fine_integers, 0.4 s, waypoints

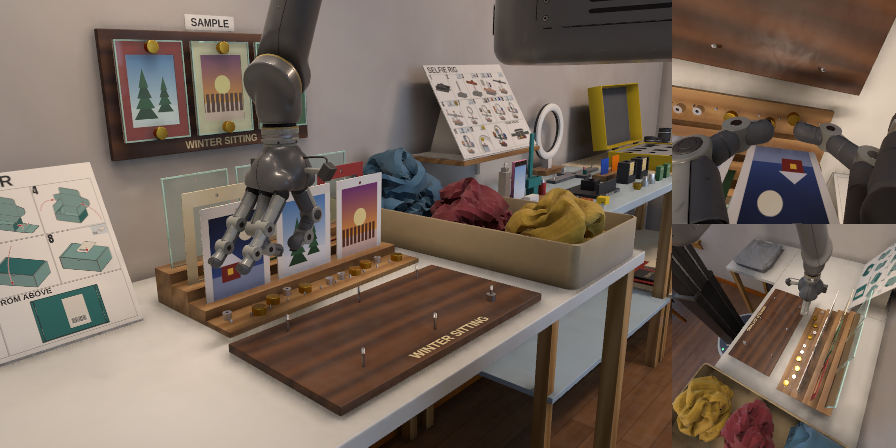R 551 -61 124, -1 3 -100, 12 99 3, 19, tips 0 -23 158, 30 122 159, 0 20 160, -30 123 159. Camera 16 666 401, 50 -83 -25, -86 -51 -3
55136,-6106,12411,-1944,-31206,-410,1940,0,-2262,15799,3034,12237,15912,0,2008,16033,-3034,12264,15889

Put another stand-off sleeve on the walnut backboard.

57627,-3244,12860,-1587,-31759,-618,1906,0,-2187,15805,3034,12510,15650,0,2020,16025,-3034,12474,15688
